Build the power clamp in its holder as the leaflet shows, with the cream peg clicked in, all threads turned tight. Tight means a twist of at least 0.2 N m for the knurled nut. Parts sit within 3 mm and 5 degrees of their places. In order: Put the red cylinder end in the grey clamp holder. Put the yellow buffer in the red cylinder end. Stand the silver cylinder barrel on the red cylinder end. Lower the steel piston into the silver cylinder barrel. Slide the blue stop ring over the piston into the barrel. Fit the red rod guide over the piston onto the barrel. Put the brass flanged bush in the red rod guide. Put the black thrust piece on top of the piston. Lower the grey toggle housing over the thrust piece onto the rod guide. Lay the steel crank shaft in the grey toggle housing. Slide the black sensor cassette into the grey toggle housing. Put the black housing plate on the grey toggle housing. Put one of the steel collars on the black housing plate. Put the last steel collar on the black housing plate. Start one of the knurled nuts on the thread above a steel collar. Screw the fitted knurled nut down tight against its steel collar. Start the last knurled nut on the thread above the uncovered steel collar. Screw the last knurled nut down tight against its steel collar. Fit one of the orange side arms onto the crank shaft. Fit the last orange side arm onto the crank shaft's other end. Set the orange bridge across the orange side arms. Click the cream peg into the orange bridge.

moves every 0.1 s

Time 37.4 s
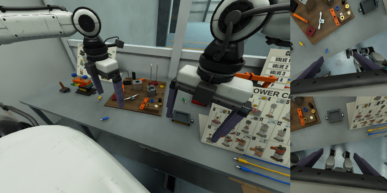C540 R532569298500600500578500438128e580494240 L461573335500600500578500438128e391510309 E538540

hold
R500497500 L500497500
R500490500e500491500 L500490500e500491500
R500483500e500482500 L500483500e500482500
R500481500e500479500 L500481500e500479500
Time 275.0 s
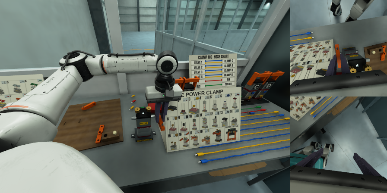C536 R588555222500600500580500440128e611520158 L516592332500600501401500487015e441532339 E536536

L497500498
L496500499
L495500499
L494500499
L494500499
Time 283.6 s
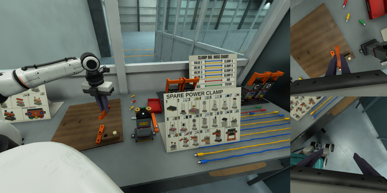C536 R588556222500600500580500440128e611521158 L447597351499600501599501486015e385539310 E536536

L545485460499487499500
Re500501500 L546486460499488499500e521494523
L545486461499488499500
L540492466499489500500
L533504474498491500500
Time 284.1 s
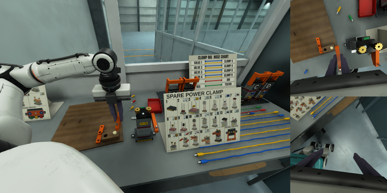C536 R588556222500600500580500440128e611521158 L470591330499600501600501509015e397536322 E536536

L527507485498495499500
L521504495
L514502500
hold
hold
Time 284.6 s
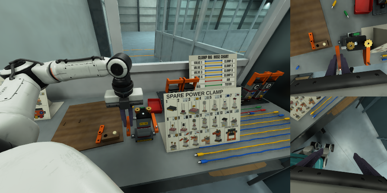C536 R588556222500600500580500440128e611521158 L480593326500600499599500513015e405535328 E536536

hold
L500499501
L502499502501500500500
L504500503
L505500502501500500500
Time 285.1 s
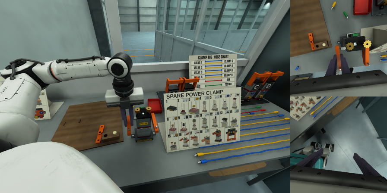C536 R588556222500600500580500440128e611521158 L481593327500600500599500513015e406535328 E536536

L505500501
L505500501
L506499501
L506499500
L506499500
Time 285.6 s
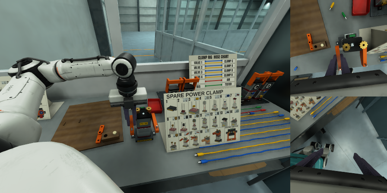C536 R588556222500600500580500440128e611521158 L484593328500600501599500513015e409535330 E536536

L506499500
L506499501
L506499500
L504499500
L500500500
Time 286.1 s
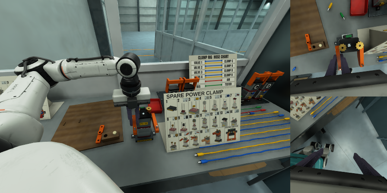C536 R588556222500600500580500440128e611521158 L486593328500600501599500513015e412534331 E536536

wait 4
L500499500
hold
hold
L501499499
hold
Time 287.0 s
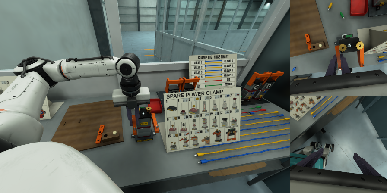C536 R588556222500600500580500440128e611521158 L486593328500600501599500514015e412535331 E536536

L501499499500501500500
hold
hold
L501499499499500500511
hold
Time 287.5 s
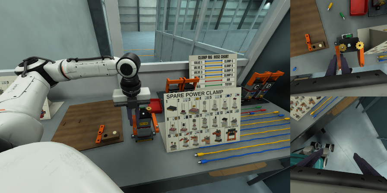C536 R588556222500600500580500440128e611521158 L486593328499600501599501513015e412534332 E536536

hold
hold
hold
hold
hold
hold
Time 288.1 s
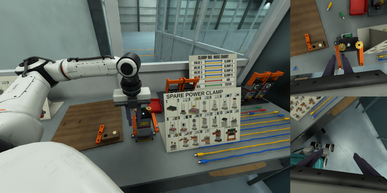C536 R588556222500600500580500440128e611521158 L487593328499600500599500513026e412534332 E536536

L500497501
L500489501500500499500
L496481501
L486475503
L474480506500500500508
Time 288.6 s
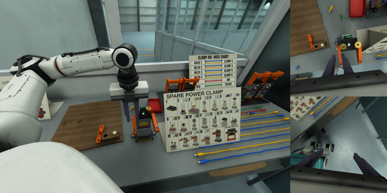C536 R588556222500600500580500440128e611521158 L484585329501600500599499513026e410533330 E536536

L461501509
L453522511
L452532511
L453534510
L455535510500501501500
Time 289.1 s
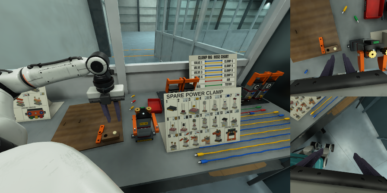C536 R588556222500600500580500440128e611521158 L460595334501600500599499513034e388539313 E536536

L457537510
L458538510500500500500
L460537509500500500500e482502471
L466534508e488502479
L475530506e493500487
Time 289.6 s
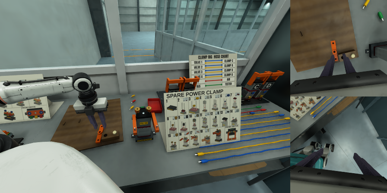C536 R588555222500600500580500440128e611520158 L438615340501600499599499512034e377539296 E536536

L487523503e498499496
L496515501
L499507500
L500502500
hold
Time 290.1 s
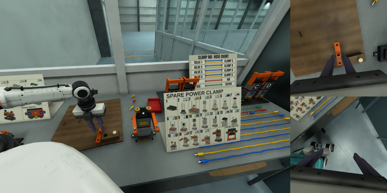C536 R588555222500600500580500440128e611520158 L434623341501600500599500512034e376539295 E536536

hold
L500508501
L499516501500501501500
L499518501
L500516501
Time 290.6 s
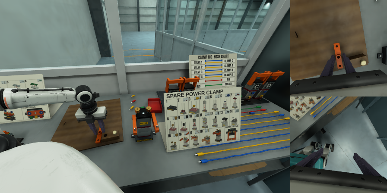C536 R588555222500600500580500440128e611520158 L434629341499600499599501511034e377539297 E536536

L500510500
hold
hold
L500500500501500500466
hold
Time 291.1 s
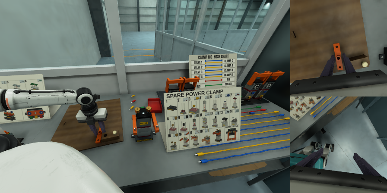C536 R588555222500600500580500440128e611520158 L434631341500600500599500511034e377539298 E536536

hold
hold
hold
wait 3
L500490500
L501479500
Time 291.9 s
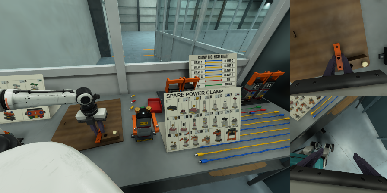C536 R588555222500600500580500440128e611520158 L434629341500600500599500511024e377539297 E536536

L506465498500504499500
L513455496499509499500
L523452493499515500500
L532453490500521500500
L535454488500524500500
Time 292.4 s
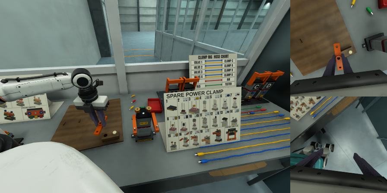C536 R588555222500600500580500440128e611520158 L443606338501600501599499489024e378539299 E536536

L536455488499525500500
L538457488499525500500
L541459487500527500500e532493538
L544463486500529500500e537487539
L546468485499531500500e543483538
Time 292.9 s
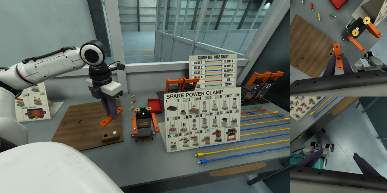C536 R588556222500600500580500440128e611521158 L465584331500600501581500442024e393537319 E536536

L550476484499534500500e546482535
L552483483500535499500
L553490482500535499500
L550498483500534499500
L538512488500526499500
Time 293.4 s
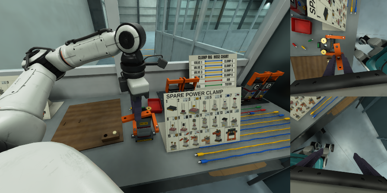C536 R588555222500600500580500440128e611521158 L493575321500600500528500404024e422528335 E536536

L524522493500516499500
L511523496500507499500
L503518499
L499509500
hold
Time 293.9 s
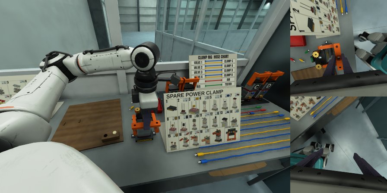C536 R588555222500600500580500440128e611521158 L499585319501600500513500401024e427532337 E536536

L500500500
hold
hold
L500502500
L501504500500501500500
